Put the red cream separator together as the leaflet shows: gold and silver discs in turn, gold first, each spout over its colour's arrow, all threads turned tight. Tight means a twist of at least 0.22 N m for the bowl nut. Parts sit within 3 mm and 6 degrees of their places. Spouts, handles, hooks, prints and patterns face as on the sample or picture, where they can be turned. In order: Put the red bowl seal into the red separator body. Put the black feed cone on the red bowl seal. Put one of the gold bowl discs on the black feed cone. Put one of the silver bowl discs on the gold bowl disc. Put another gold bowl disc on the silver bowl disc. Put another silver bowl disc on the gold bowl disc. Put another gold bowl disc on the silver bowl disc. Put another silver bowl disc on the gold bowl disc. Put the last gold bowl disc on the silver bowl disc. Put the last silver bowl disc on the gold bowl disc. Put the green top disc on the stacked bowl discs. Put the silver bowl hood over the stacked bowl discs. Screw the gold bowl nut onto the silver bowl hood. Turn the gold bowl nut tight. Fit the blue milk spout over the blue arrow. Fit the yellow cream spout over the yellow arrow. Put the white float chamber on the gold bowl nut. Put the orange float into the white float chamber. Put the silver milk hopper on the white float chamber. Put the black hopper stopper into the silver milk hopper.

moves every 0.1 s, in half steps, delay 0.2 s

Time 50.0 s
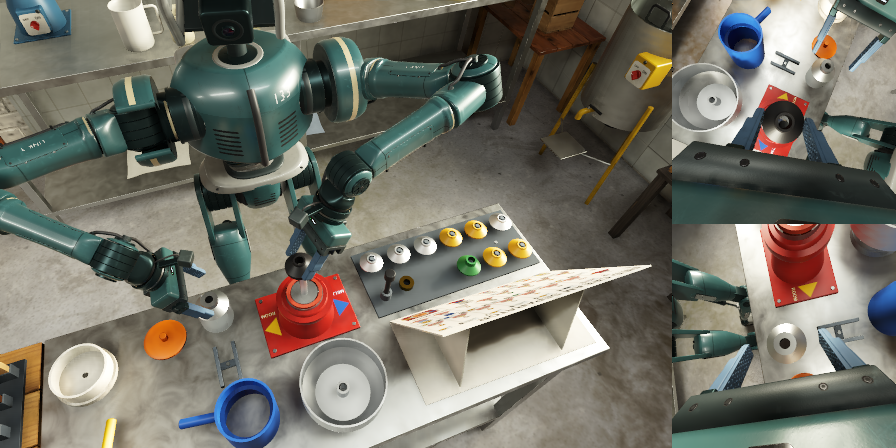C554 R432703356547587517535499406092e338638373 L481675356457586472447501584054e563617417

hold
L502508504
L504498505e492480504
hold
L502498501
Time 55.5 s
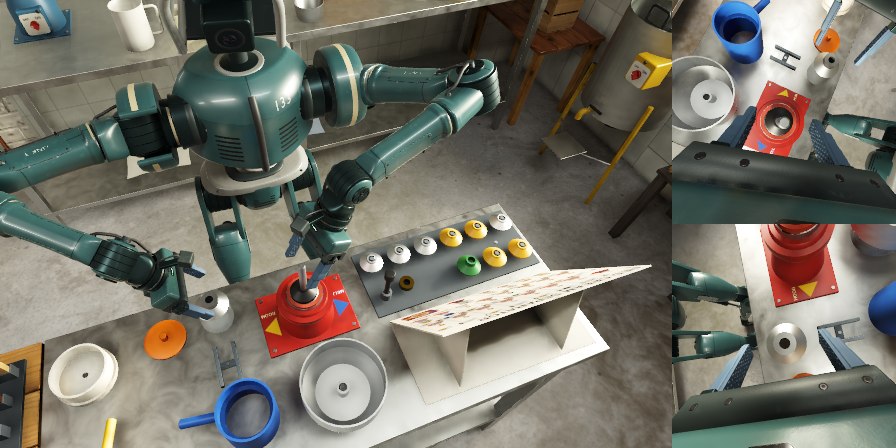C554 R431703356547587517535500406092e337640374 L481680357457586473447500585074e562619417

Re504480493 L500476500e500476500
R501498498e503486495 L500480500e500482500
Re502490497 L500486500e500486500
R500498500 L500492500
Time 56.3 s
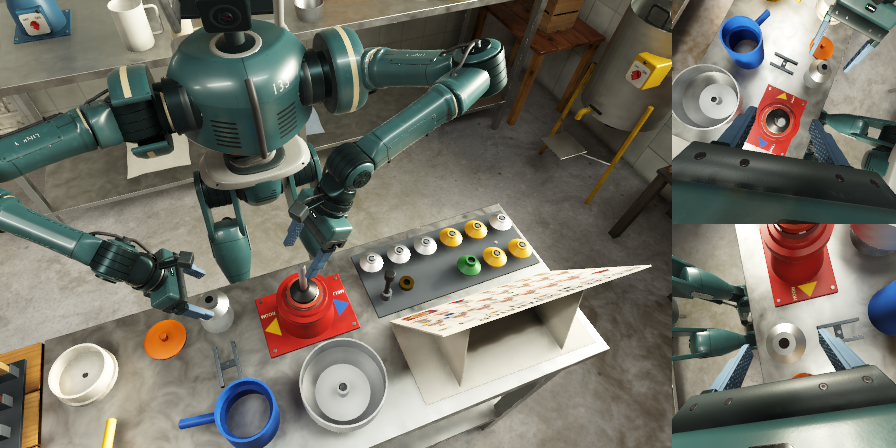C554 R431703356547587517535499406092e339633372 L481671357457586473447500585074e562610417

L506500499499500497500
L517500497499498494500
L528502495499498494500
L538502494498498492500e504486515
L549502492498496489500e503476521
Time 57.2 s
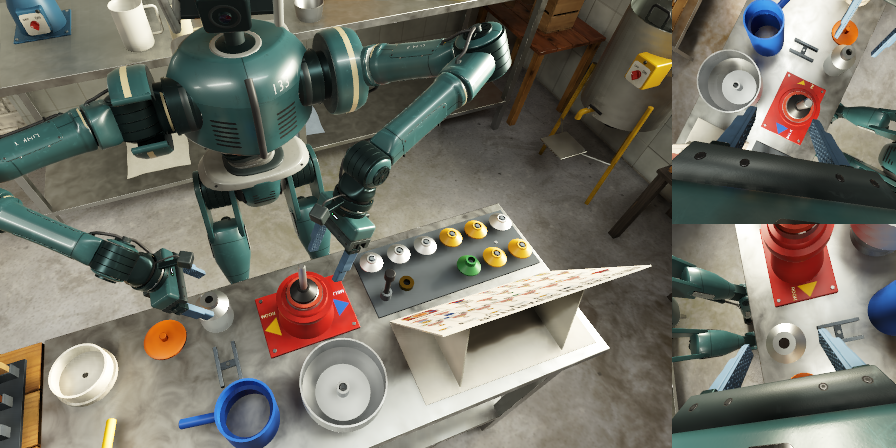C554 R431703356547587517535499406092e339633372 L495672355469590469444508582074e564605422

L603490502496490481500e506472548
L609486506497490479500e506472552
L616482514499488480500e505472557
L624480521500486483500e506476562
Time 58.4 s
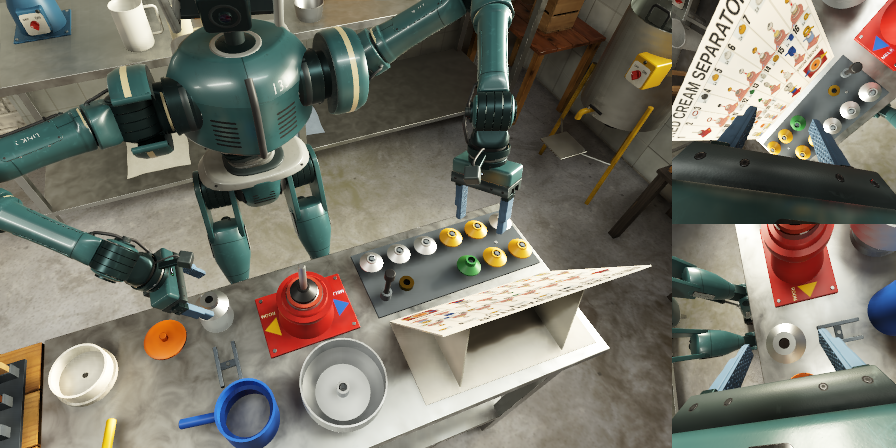C554 R431703356547587517535499406092e339633372 L571662373510593466430531564074e568594463

L569520580504492505500e504528565
L557530577503496509500e505534561
L544538574504498512500e505540554
L530546566504500512500e505544549
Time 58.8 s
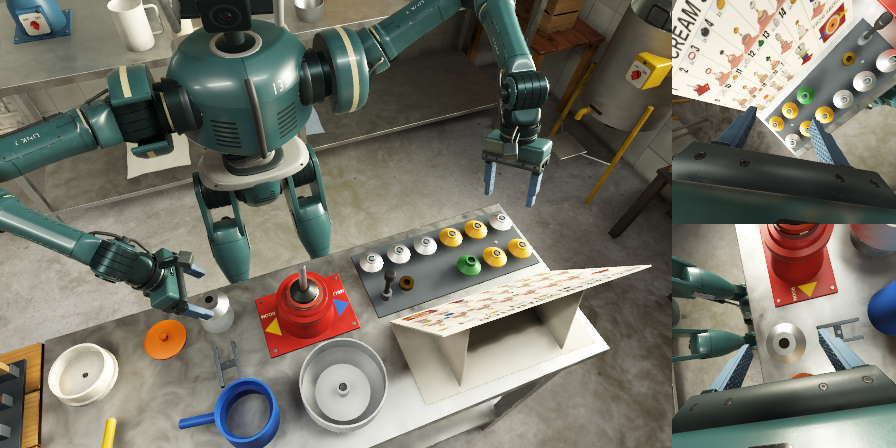C554 R431703356547587517535499406092e339633372 L588665391509594468425527560074e569599479

L517552557503504514500e507550543
L505556549502508516500e506548533
L495560540500512517500e509554526
L487558530500514517500e509552518
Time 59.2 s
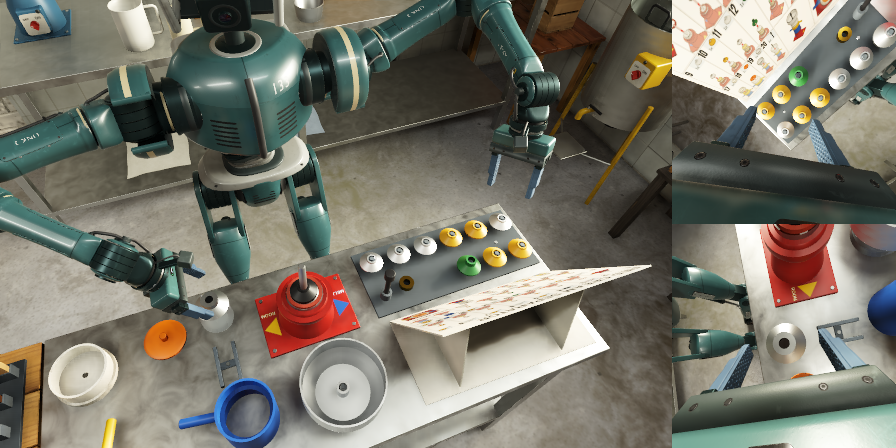C554 R431703356547587517535499406092e339633372 L593676404498595469424518562074e571609490

L481558521502516516500e510550510
L474554514502518516500e511550505
L468550508500518514500e511548502
L467546502498520513500e509538497
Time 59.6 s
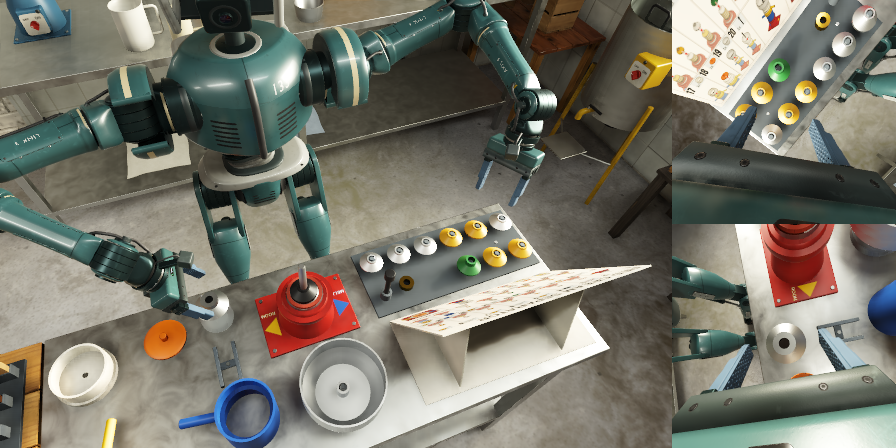C554 R431703356547587517535499406092e339633372 L590689410483594471430509571074e573621495

L467544499498522513500e510536492
L467540499499520512500e511536488
L467532495498520511500e510530485
L468528493499520509500e510526485
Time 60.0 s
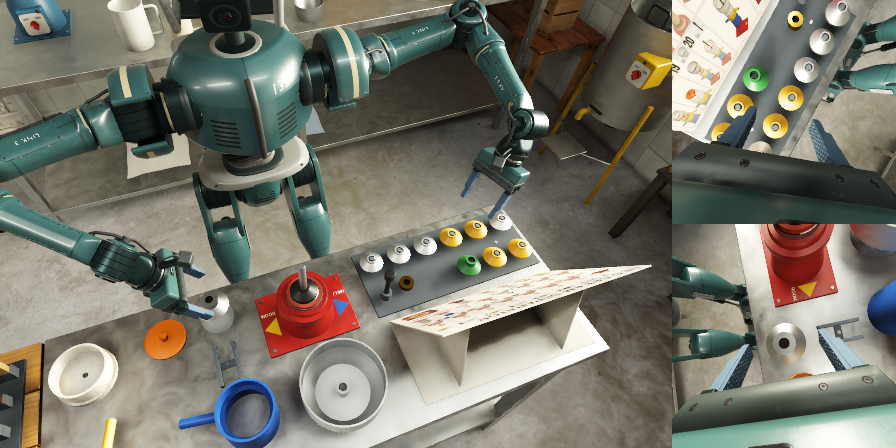C554 R431703356547587517535499406092e339633372 L582700411467591474443503582074e575632494

L473524494500518507500e510524485
L475520495498518506500
L477516494498516506500
L481514497499514504500
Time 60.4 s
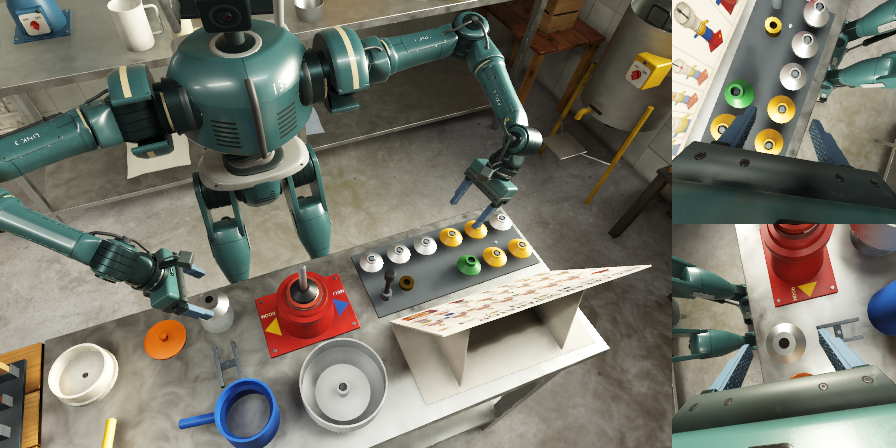C554 R431703356547587517535499406092e339633372 L576705409459589478454501589074e577636491

L485512497499512504500
L488508497501508503500
L491506499499506502500
L494504498499504502500
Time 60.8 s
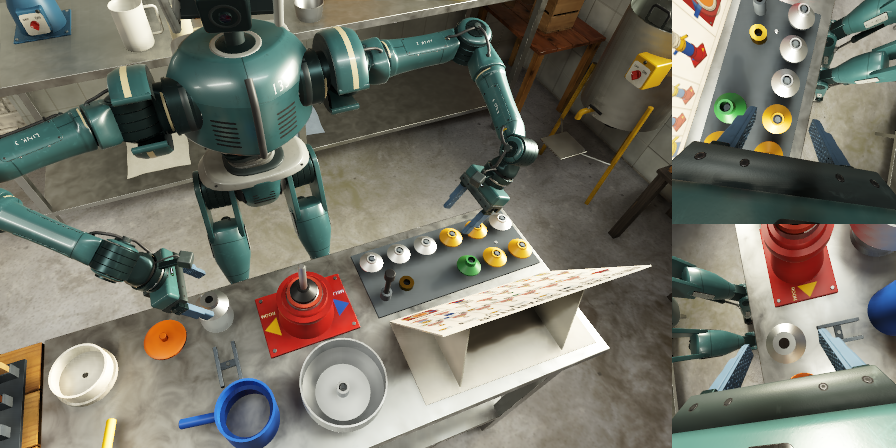C554 R431703356547587517535499406092e339633372 L572708408454587482463500593074e578638488

hold
hold
hold
L501510498500502500500
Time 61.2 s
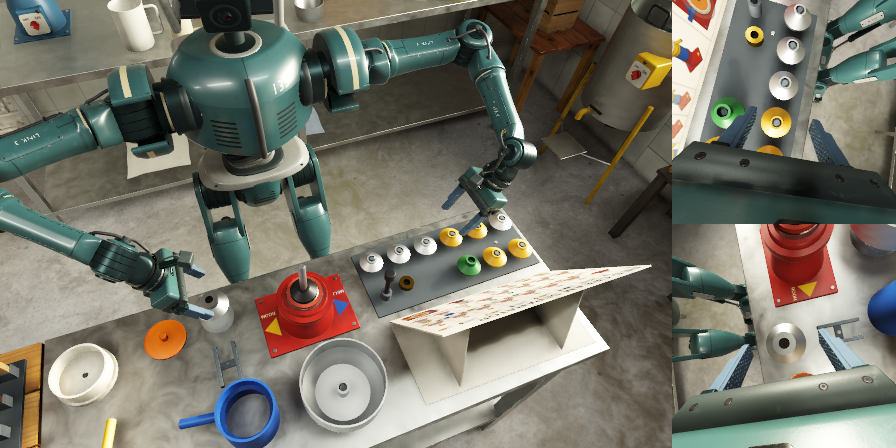C554 R431703356547587517535499406092e339633372 L571709408453587483465500594074e579639487

L502522497500502500496
L503536495
L504546493
L503550495
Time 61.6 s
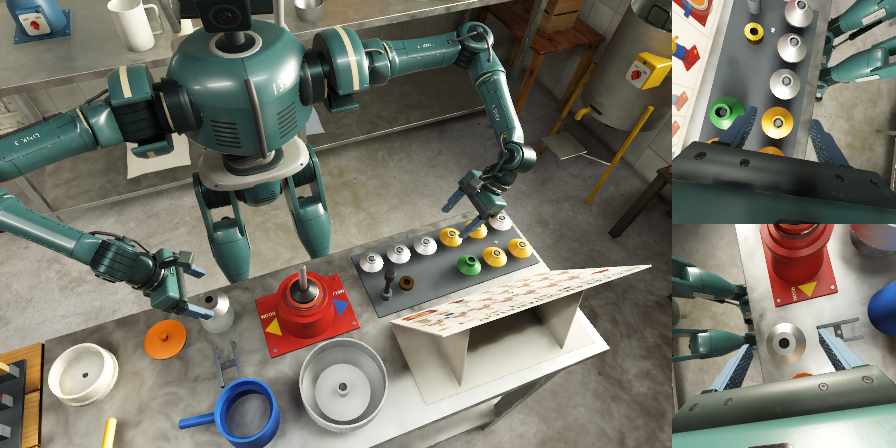C554 R431703356547587517535499406092e339633372 L572712408453586483466500594070e579639486

L501546498
L500532500
L499522502500500500475
L500512500
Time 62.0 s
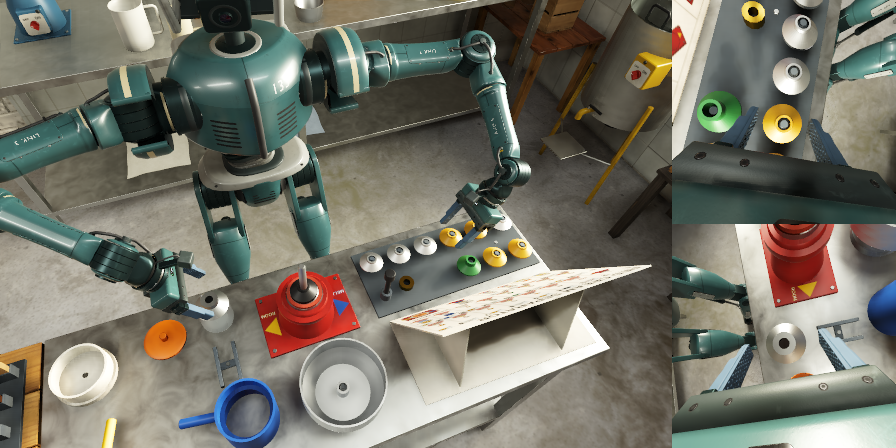C554 R431703356547587517535499406092e339633372 L572723407453586483466500594070e580643481

L500506500
hold
hold
L500488500501500498490
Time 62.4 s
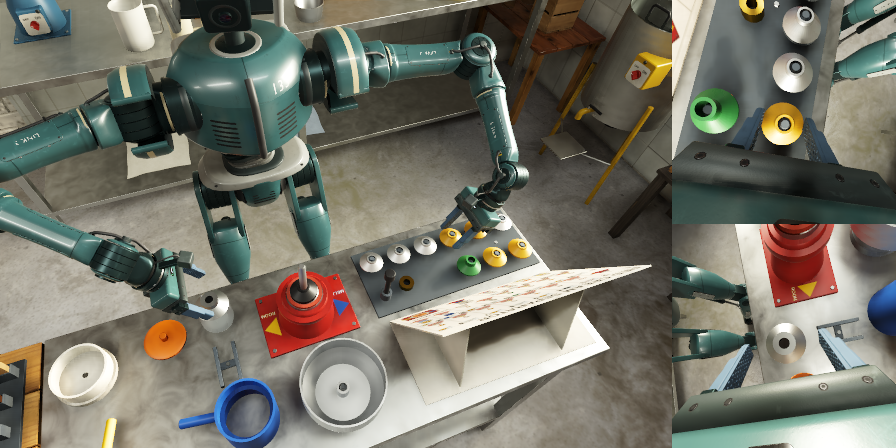C554 R431703356547587517535499406092e339633372 L572724407453586483466500594054e580643481

L500472500501500498490
L497460498
L492454494
L472452484
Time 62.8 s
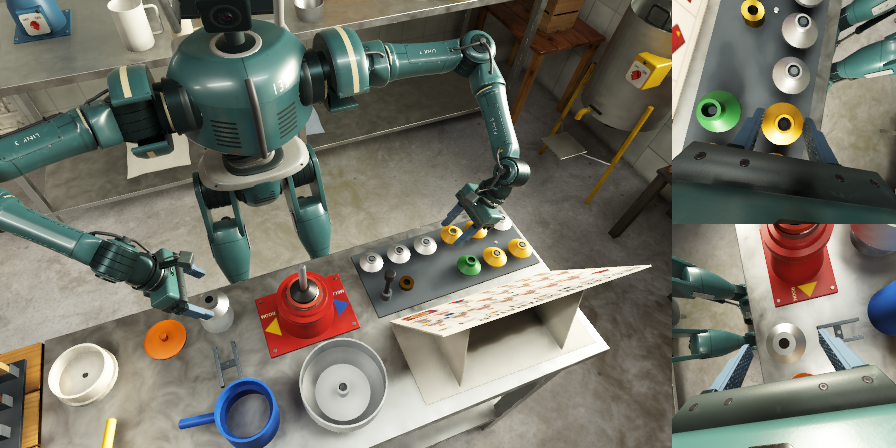C554 R431703356547587517535499406092e339633372 L572720407453587483466500594054e580642482

L450454471
L430454460
L419456455499500502500
L419458455
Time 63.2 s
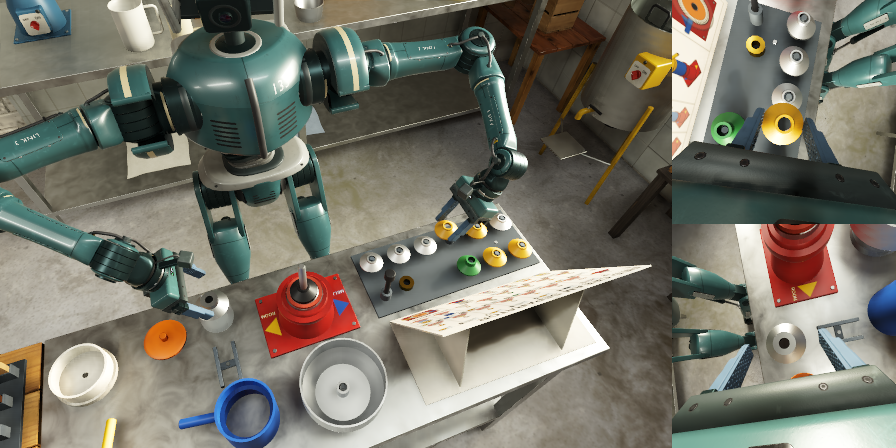C554 R431703356547587517535499406092e339633372 L564710402453587484466500594054e580641483

L419456452
L419458452
L416458453
L418458454e507512437
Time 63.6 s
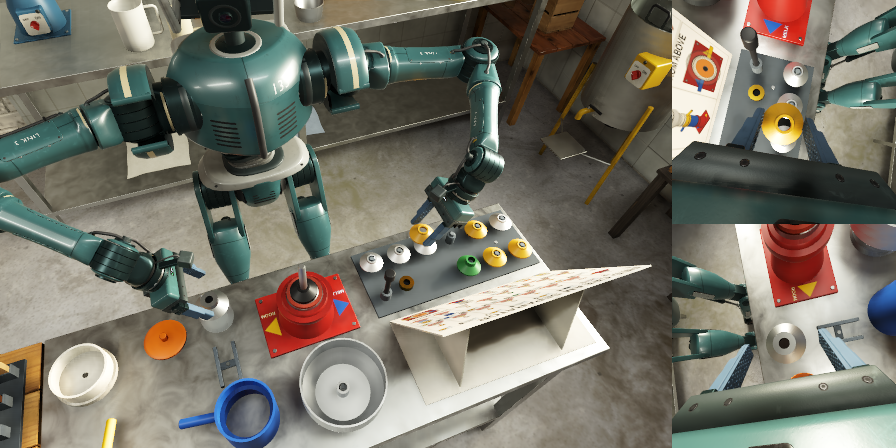C554 R431703356547587517535499406092e339633372 L545700392453587483466500594054e581643477

L419458455e503506427
L418456454498498499500
L418456454
L418458454
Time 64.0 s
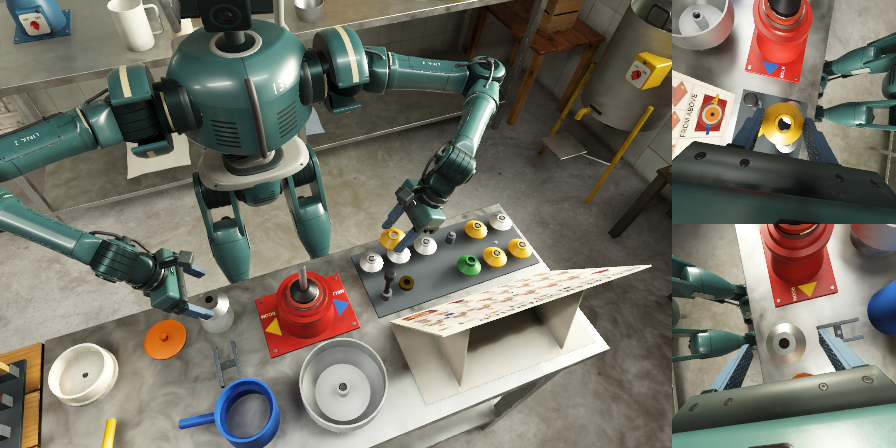C554 R431703356547587517535499406092e339633372 L525689381453587483466500594054e583647458

L418458454
L419458452e476492404
L420458453e471486408
L421458456e464482410
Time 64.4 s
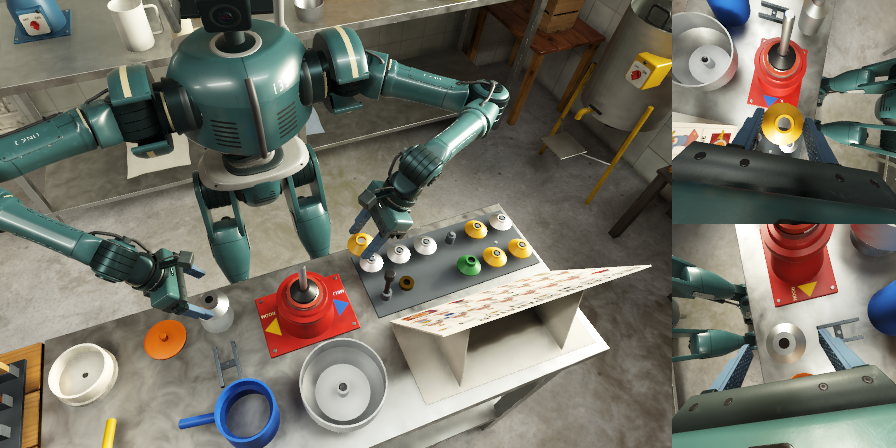C554 R431703356547587517535499406092e339633372 L506680371453587483466500594054e579647437

L428462461e463482422
L449474472e471486447
L469484481
L487492491
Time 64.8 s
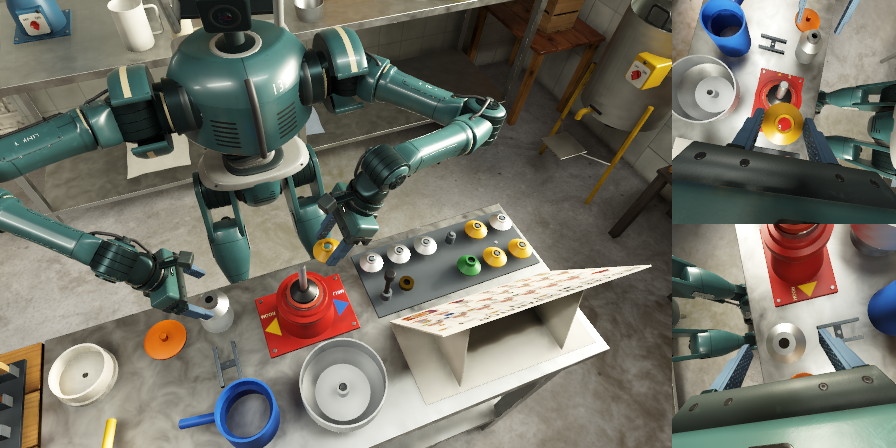C554 R431703356547587517535499406092e339633372 L492673363453587484466500594054e573644423

L497498498
hold
hold
L487502494
L473506486
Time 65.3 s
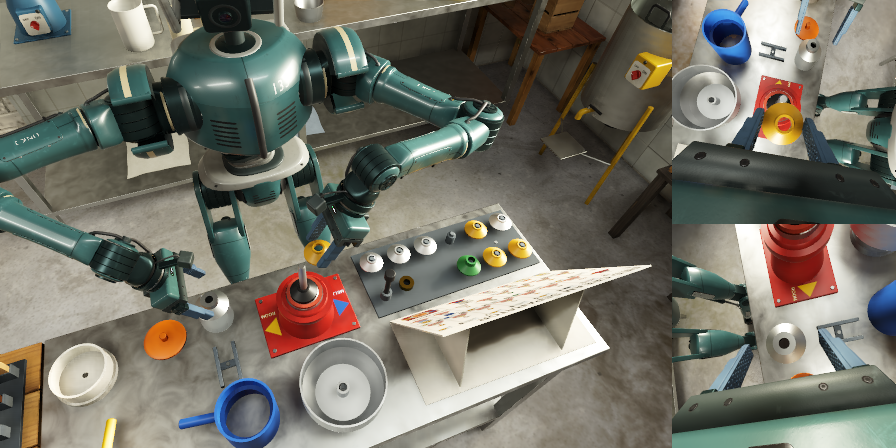C554 R431703356547587517535499406092e339633372 L489671361453587483466500594054e570642418

L463510480
L461514479497500501500
L473522486
L489530495
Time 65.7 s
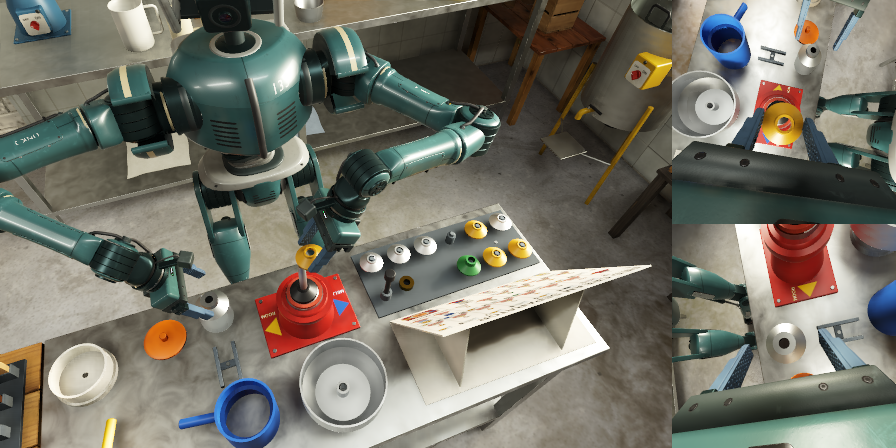C554 R431703356547587517535499406092e339633372 L483673358453587483466500594054e565643412

L497540501
L499548502
L500564500
L498578499
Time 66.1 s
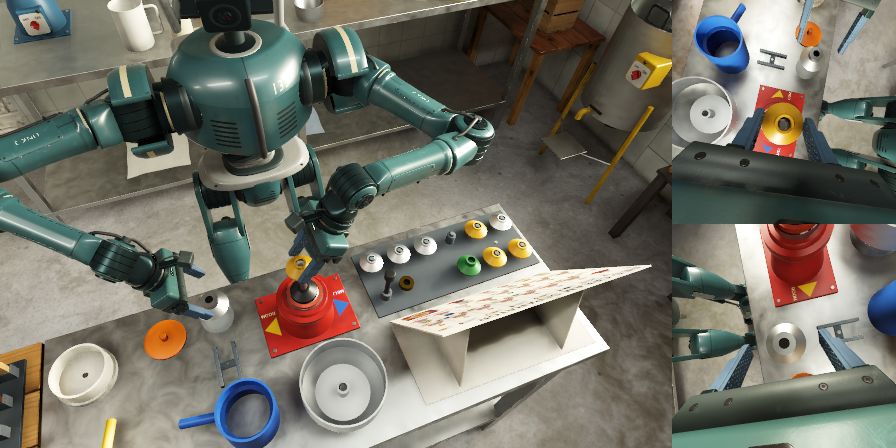C554 R431703356547587517535499406092e339633372 L480679357453586482466500594054e565646411

L499570502
L499554502
L499538502
L499524502
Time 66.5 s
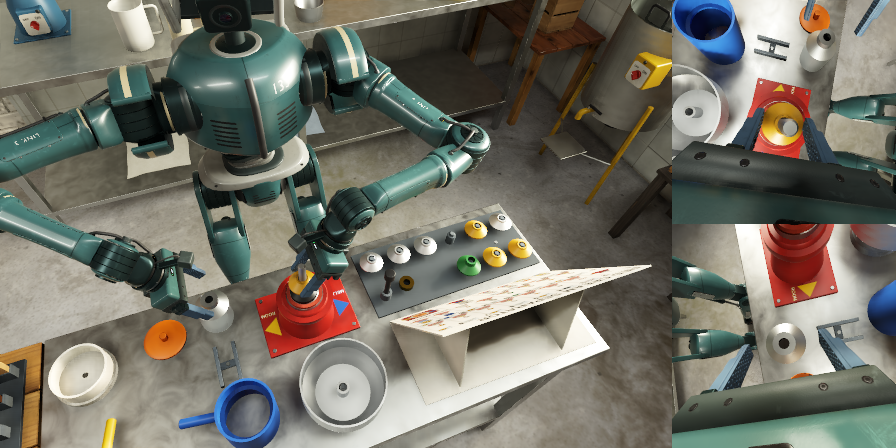C554 R432703356547587517535499406092e339633372 L480694357453586482466500594054e565654413

L499512502
hold
hold
L499506502503502499516
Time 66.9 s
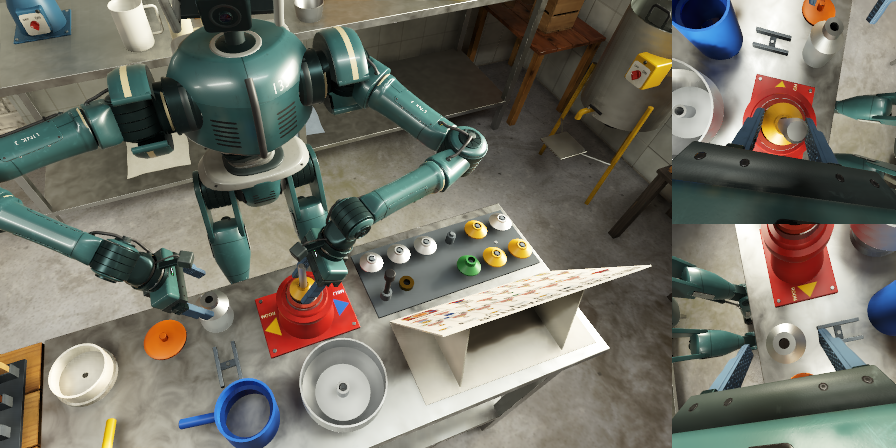C554 R431703356547587517535499406092e339633372 L480699357453586482466501594054e565656414

hold
L498502499500500500500
hold
L500496500
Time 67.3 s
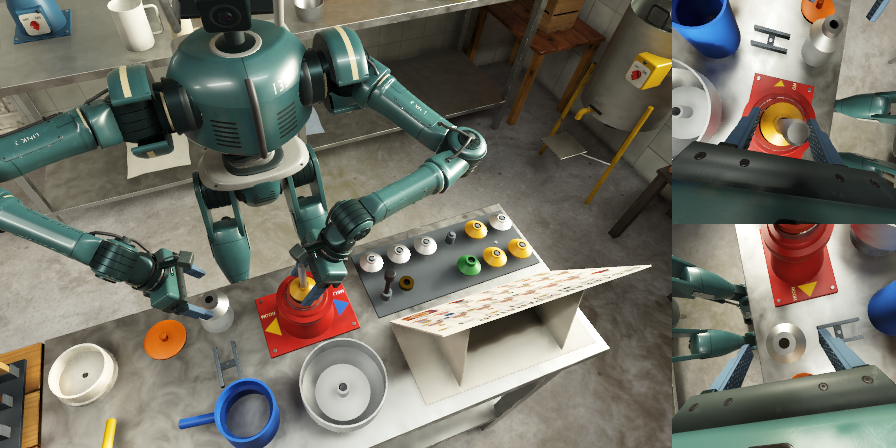C554 R431703356547587517535499406092e339633372 L480700357453587483466500594068e564657414

L501486498
L504478501
L520480513
L540486530
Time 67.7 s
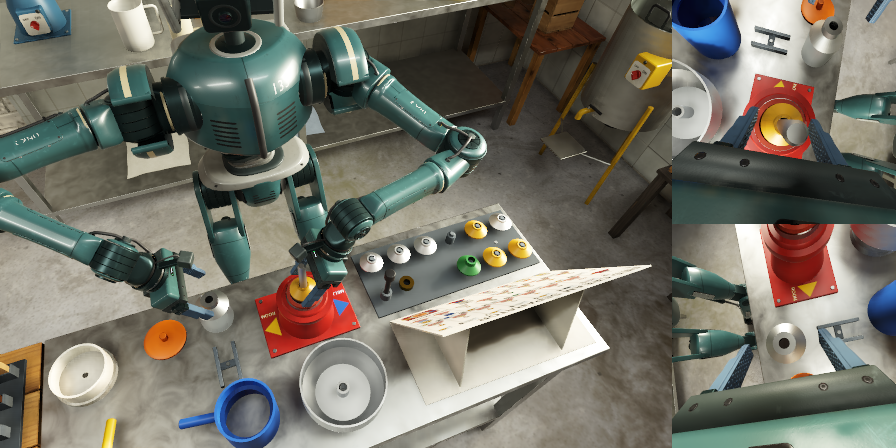C554 R431703356547587517535499406092e339633372 L480698357453587483466500594070e565655414

L561498546e546488565
L575510560e551488585
L581516567
L579522568
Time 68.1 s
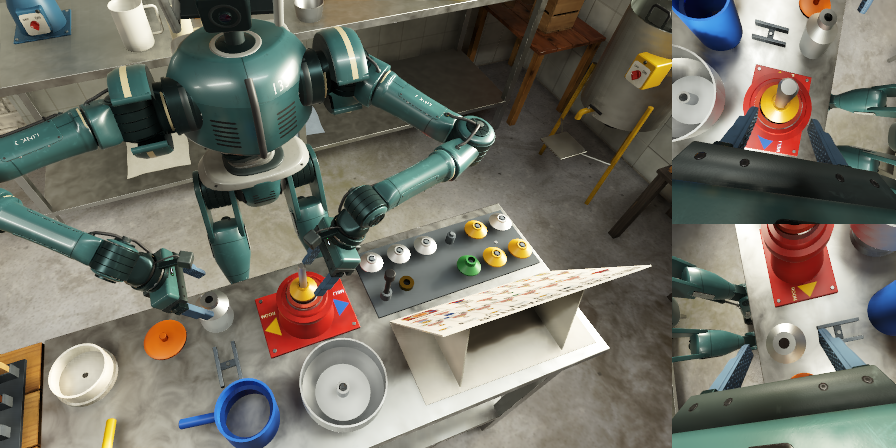C554 R431703356547587517535499406092e339633372 L488696363453586483466500594070e571654422

L581528567
L577534564
L567546558
L555554547
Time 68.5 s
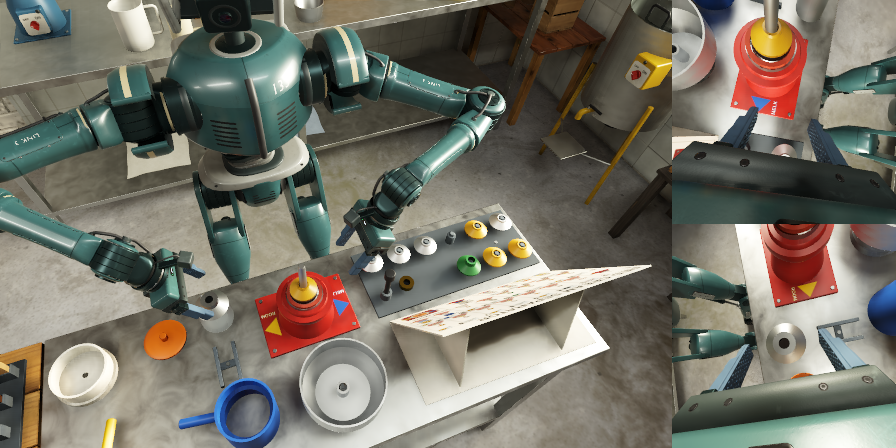C554 R431703356547587517535499406092e339633372 L507701378453586482466501594070e580652446

L536548529
L515536513
L503518502
hold
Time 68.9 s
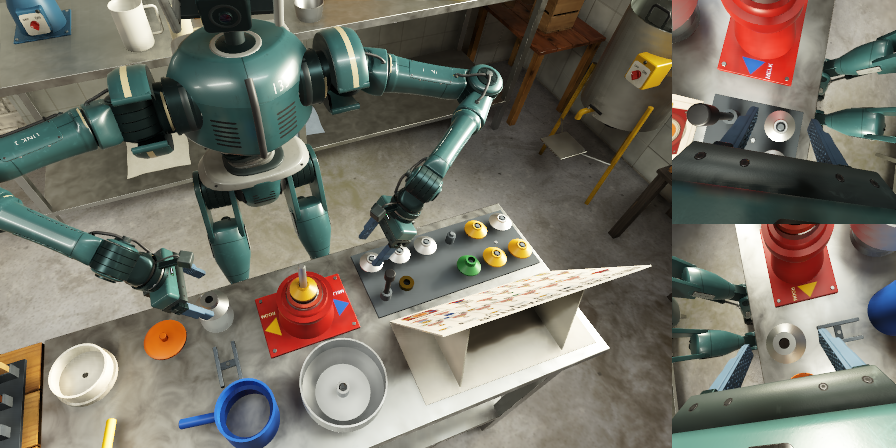C554 R431703356547587517535499406092e339633372 L519711388453586482466501594070e582651462

L500500500
hold
L500502500
L500510500
L502524501
L502536501502500501500
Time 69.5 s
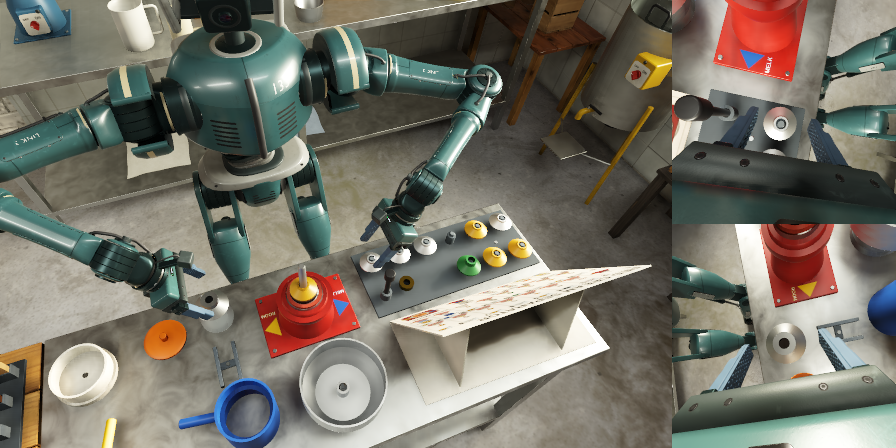C554 R431703356547587517535499406092e339633372 L519714388453587482466501594070e582652462

L502544501
L503536499
L502524501500500500475
L500514500
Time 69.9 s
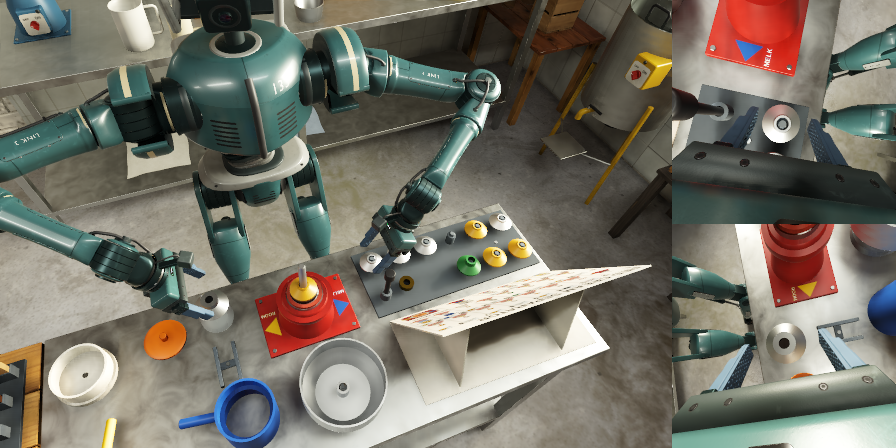C554 R431703356547587517535499406092e339633372 L520721388453586483466500594070e582654461

hold
L500502500
hold
hold
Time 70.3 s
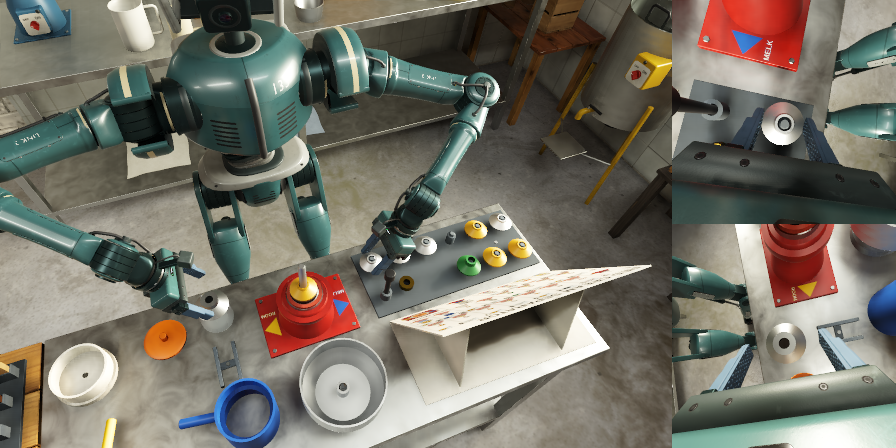C554 R431703356547587517535499406092e339633372 L520725388452586483466500594054e581655460

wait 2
L500486500
L500468500
L499442497
L496418495
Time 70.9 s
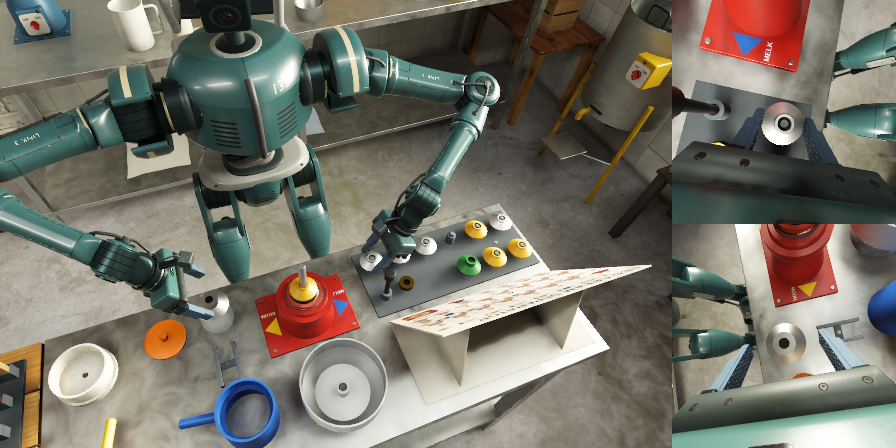C554 R431703356547587517535499406092e339633372 L520723388453586483466500594054e581655461

L488404489e504470493
L479402481
L469408471500500500500
L457412464
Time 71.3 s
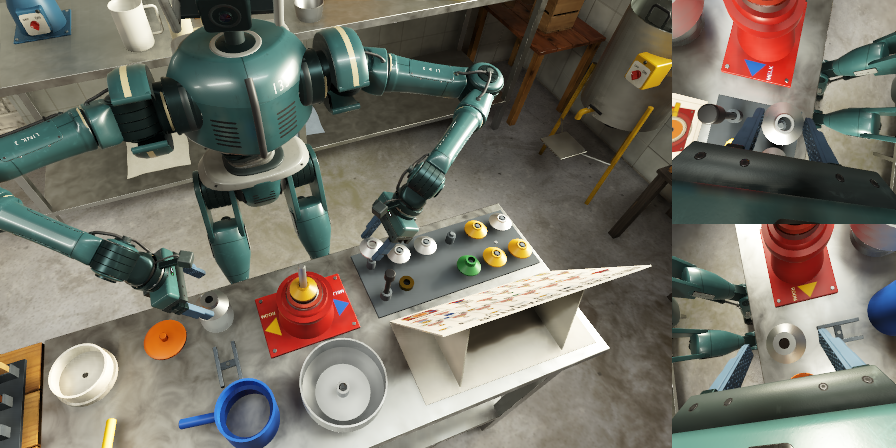C554 R431703356547587517535499406092e339633372 L518704387453586483466500594054e582650461

L447424457
L442432451
L435440446e479482406
L430446443
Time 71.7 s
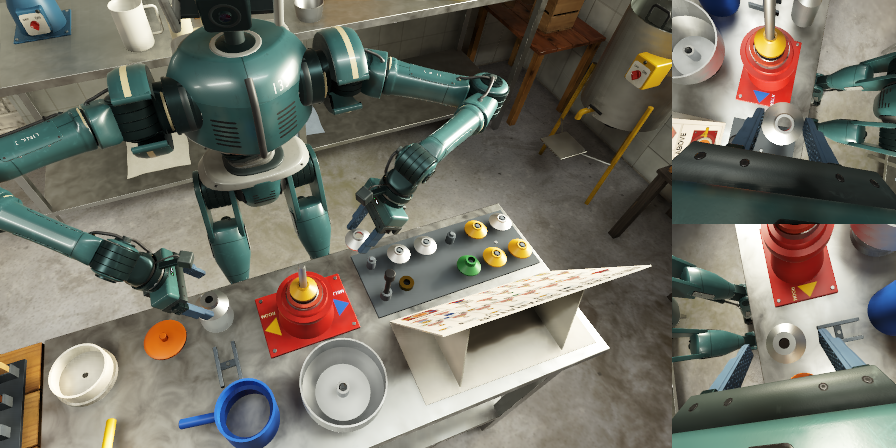C554 R431703356547587517535499406092e339633372 L508686379453587483466500594054e582647448

L427454441
L428462439
L432474444
L439486451
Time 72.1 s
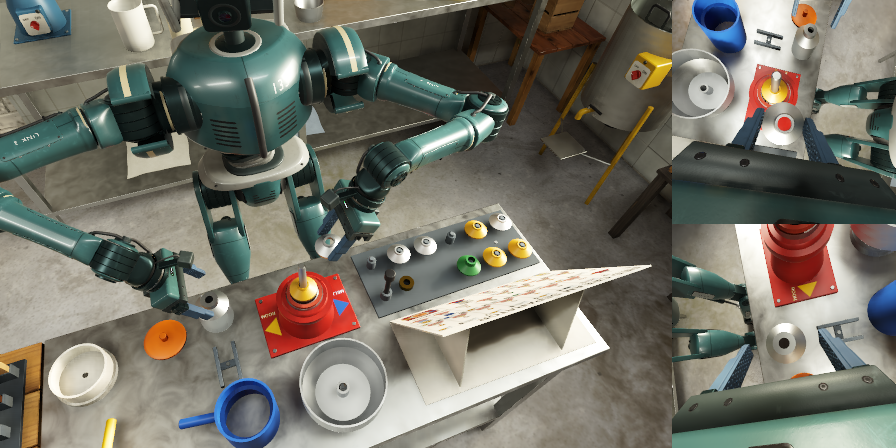C554 R431703356547587517535499406092e339633372 L492674366453587484466499594054e575644426

L458502466
L482514483
L496512495
L500504500
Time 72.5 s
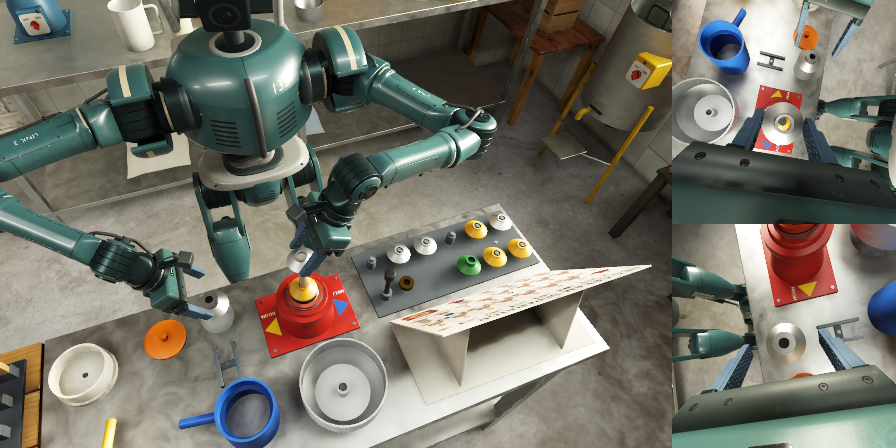C554 R431703356547587517535499406092e339633372 L481673357453587484466499594054e565642411

hold
hold
L500512500
L500524500498498499500
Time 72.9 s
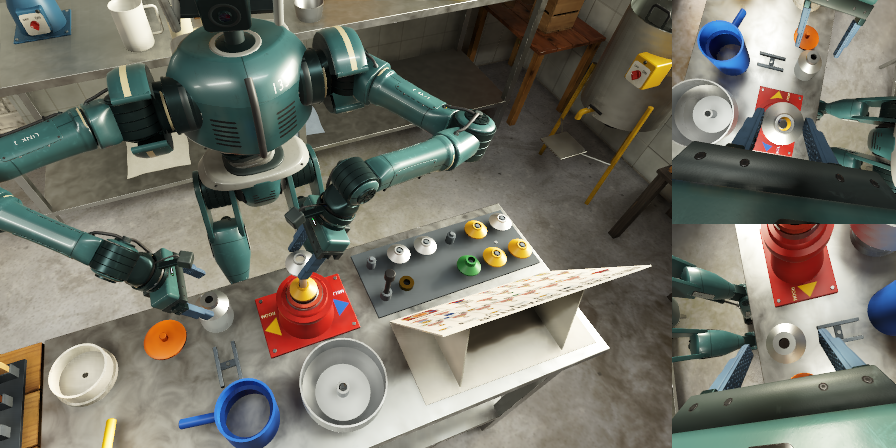C554 R431703356547587517535499406092e339633372 L480674357453586483466499594054e565643411

L500534500
L500542500
L502560501
L500576500e499528504
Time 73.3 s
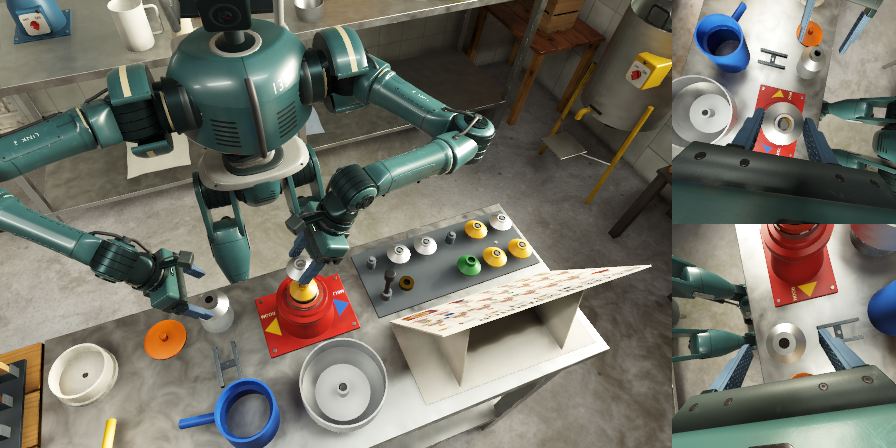C554 R431703356547587517535499406092e339633372 L480680357453587482465500594054e565646412

L498570499
L500552500
L500536500
L500524500
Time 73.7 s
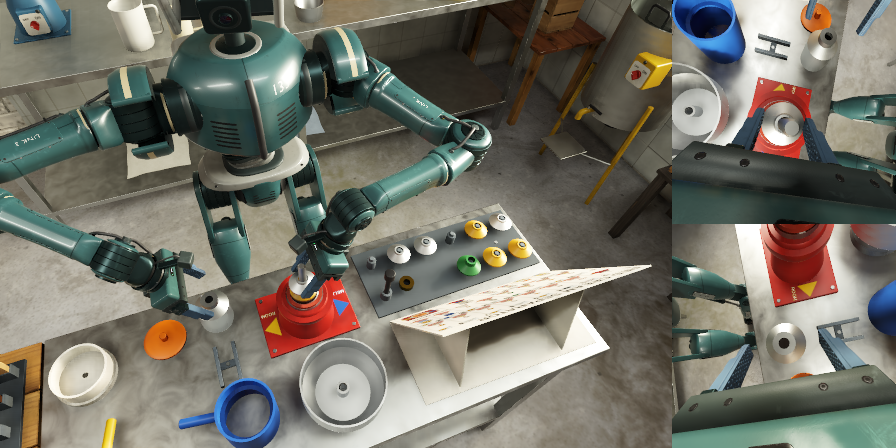C554 R431703356547587517535499406092e339633372 L480695357453586482465500594054e565652413

L499512502
hold
hold
L500504500501502498516
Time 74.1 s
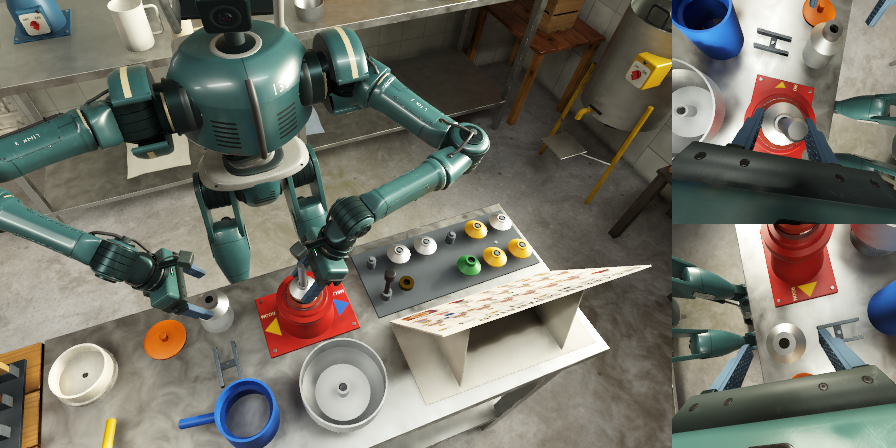C554 R431703356547587517535499406092e339633372 L480698357453586482465501594054e565654413

hold
L500502500500500500500
hold
L500492500
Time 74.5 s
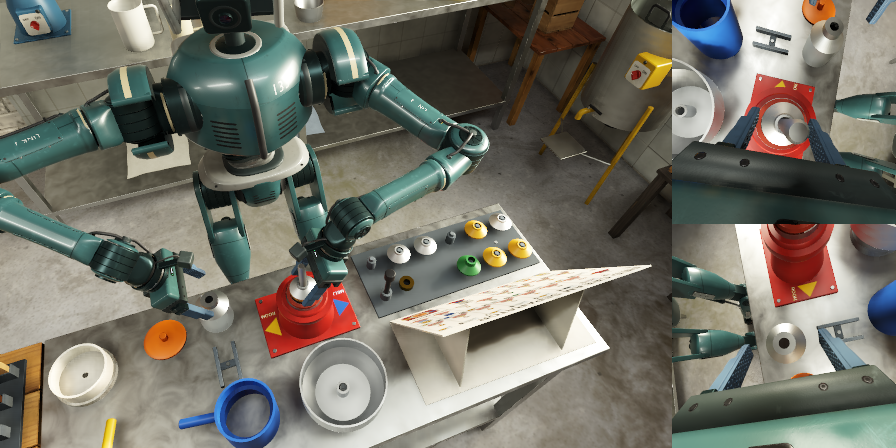C554 R431703356547587517535499406092e339633372 L480699357453587483466500594070e565654413

L500480500
L509470504
L528466512
L552466523
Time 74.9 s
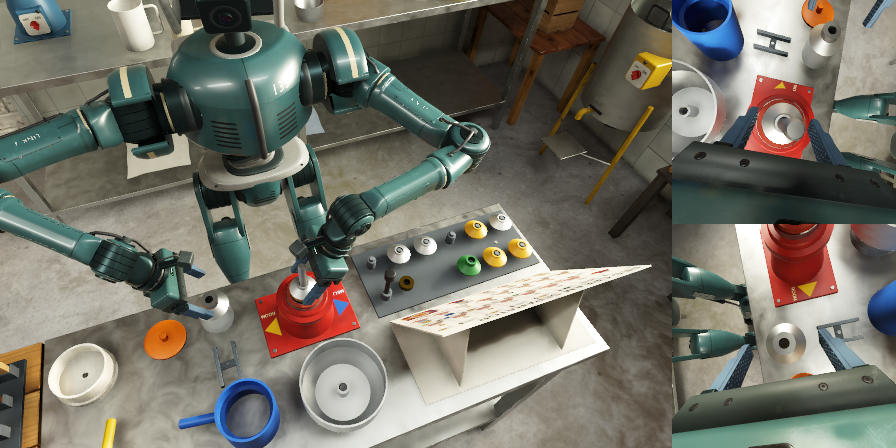C554 R431703356547587517535499406092e339633372 L481696357453587482466500594070e565653413

L574474538
L588488545
L593500548
L592510550
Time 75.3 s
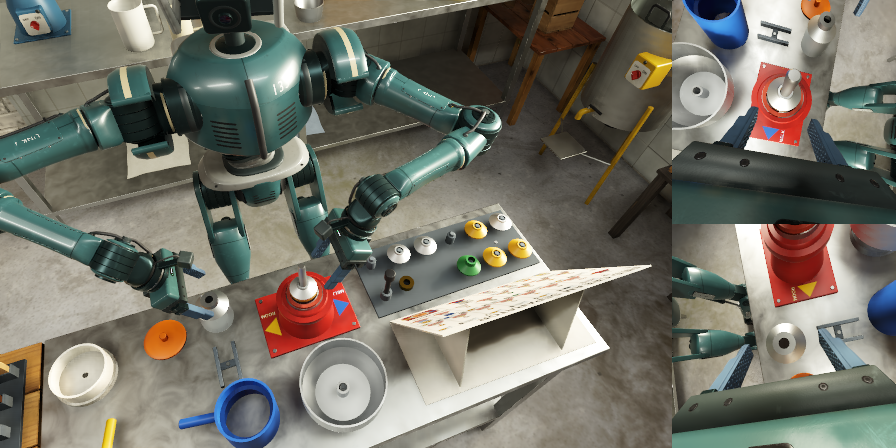C554 R431703356547587517535499406092e339633372 L494689363453587482465501594070e572650423

L590516549
L590522549503500499500
L590524549
L590526549
